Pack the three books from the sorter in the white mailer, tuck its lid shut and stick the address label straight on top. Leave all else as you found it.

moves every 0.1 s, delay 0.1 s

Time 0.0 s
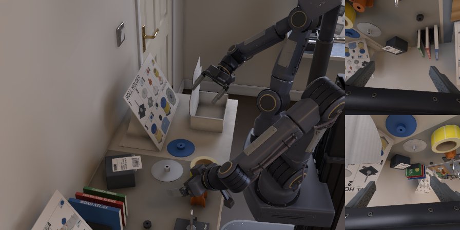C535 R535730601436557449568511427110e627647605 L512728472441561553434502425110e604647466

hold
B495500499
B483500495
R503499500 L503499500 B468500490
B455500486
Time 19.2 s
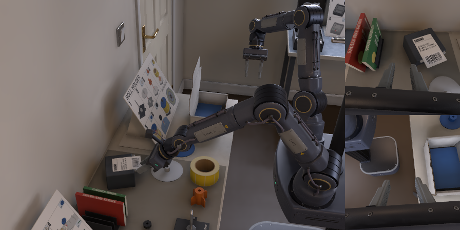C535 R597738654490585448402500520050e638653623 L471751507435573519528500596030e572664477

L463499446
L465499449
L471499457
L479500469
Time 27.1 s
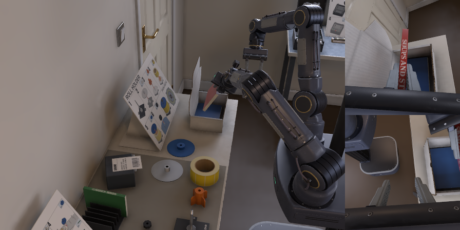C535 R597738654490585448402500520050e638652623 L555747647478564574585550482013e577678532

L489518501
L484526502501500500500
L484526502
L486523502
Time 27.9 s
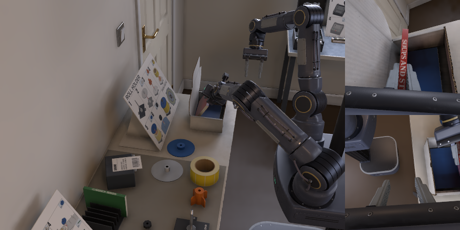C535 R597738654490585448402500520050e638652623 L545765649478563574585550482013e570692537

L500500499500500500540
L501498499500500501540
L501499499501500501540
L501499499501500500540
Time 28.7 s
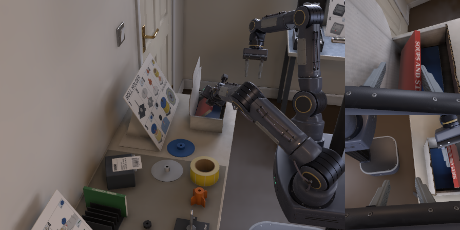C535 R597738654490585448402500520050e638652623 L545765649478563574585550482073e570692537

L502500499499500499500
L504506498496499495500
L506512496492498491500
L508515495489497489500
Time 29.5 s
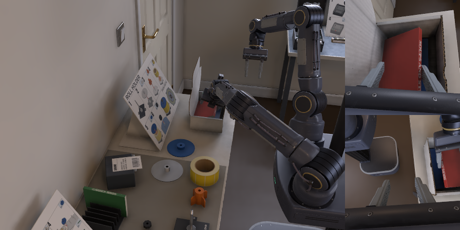C535 R597738654490585448402500520050e638652623 L549775647491582556595524479073e566703540

L507512496489497491500
L505507497
L502501498498500499500
L501499498
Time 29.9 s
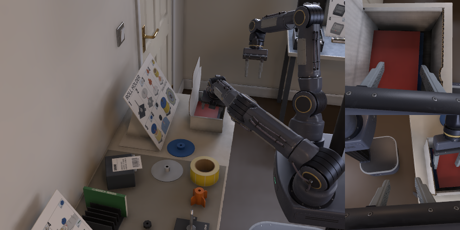C535 R597738654490585448402500520050e638652623 L551779646497588547597514479072e568708544

L501499499500500500500
L501497499500500500460
L501483499500500500460
L500467498500499500460
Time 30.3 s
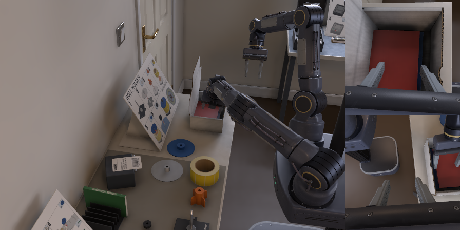C535 R597738654490585448402500520050e638652623 L551776646497588547597514479072e569707544

L498457493500497500500
L495455484500493500462e498472484
L487467465499485500500
L479483447498478500500
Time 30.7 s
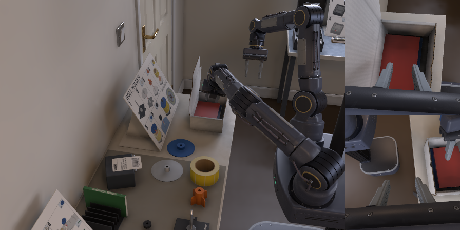C535 R597738654490585448402500520050e638653623 L548759639492588546599514491029e568693536

L475492438499474500500
L476496437500473500500
L476497436501473501500
L475497437502473502500e511467468
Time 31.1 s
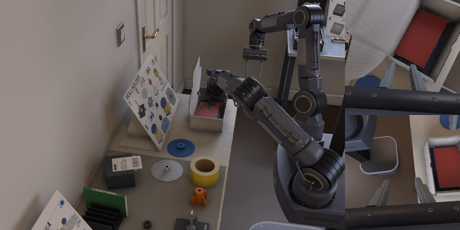C535 R597738654490585448402500520050e638653623 L537757612474588539594515530029e570675519

L475496437503474502500e513472470
L474496437504475502500
L472497439505477502500
L471497440505479502500
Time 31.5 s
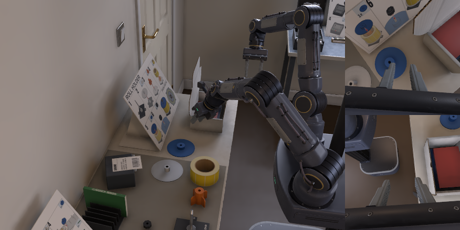C535 R597738654490585448402500520050e638653623 L525756585458585532576514563029e576663506

L469497441505481502500
L468497442505483503500
L466497443505485503500
L465497445504488502500
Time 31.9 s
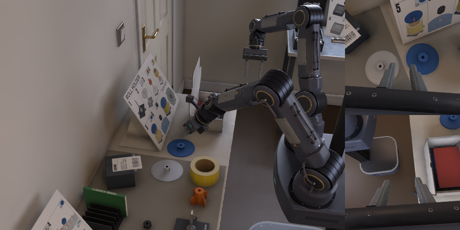C535 R597738654490585448402500520050e638653623 L511755560447581526556511582029e580658496

L462497446504490502500
L460497446504491502500
L461498449503493502500
L461498450503494502500
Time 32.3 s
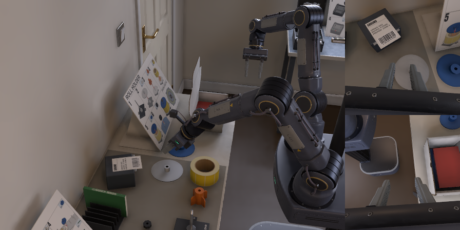C535 R597738654490585448402500520050e638653623 L494754537442578523545507589029e577660485

L459498450503494502500
L459498449503494501500
L460498450503495501500
L460498449503495502500
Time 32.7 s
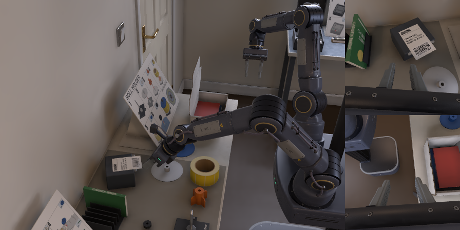C535 R597738654490585448402500520050e638653623 L476753515439576521537504593029e570668470

L460498449503494502500
L461498451503494502500e486528470
L469498461502496502500
L477499470502497501500
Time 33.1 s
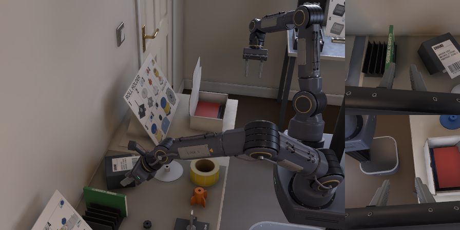C535 R597738653490585448402500520050e638653623 L459753495435574519529501596029e565679457

L488498485
hold
hold
hold
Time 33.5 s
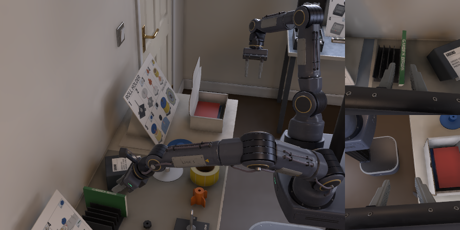C535 R597738653490585448402500520050e638653623 L456753491435573519528500596029e564682455

hold
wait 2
L501499501
hold
hold
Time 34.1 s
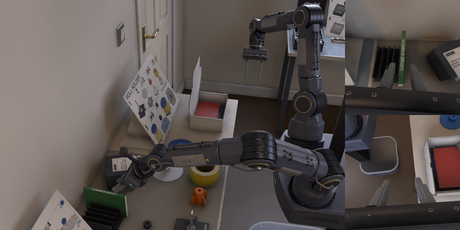C535 R597738653490585448402500520050e638653623 L456753491435573519528500596029e564681456

hold
L493509502
L484519504
L478526506500499500500
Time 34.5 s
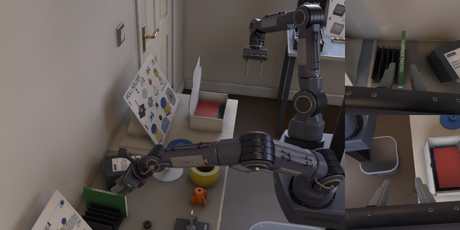C535 R597738653490585448402500520050e638653623 L453757492435573519528500596029e560686457

L477526506
L479523506
L482520505
L490511503
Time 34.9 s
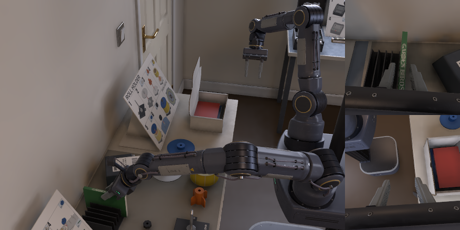C535 R597738653490585448402500520050e638652623 L443768495435574519527500596029e552698462

hold
hold
L501499499500500501471
hold
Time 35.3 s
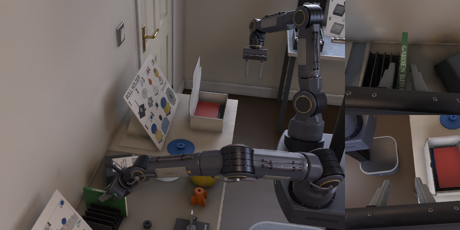C535 R597738653490585448402500520050e638652623 L442768495434573519527500596029e551699463

hold
hold
hold
hold
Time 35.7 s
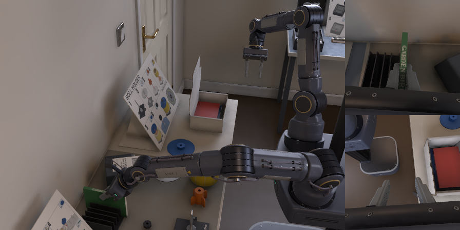C535 R597738653490585448402500520050e638652623 L442769495434573519527500596012e551699463

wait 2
L508484498
L515469496
L521458496500501500500
L526458500499502499500
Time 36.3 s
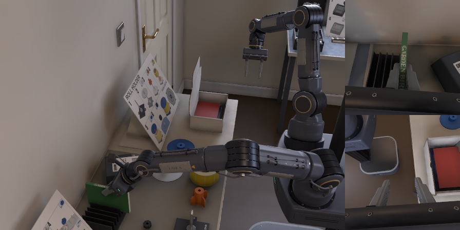C535 R597738653490585448402500520050e638652623 L447758494434573519528500596012e557689460

L538463512498507500500
L550473525496512500500
L554481532495515499500e528472492
L556484536496517499500
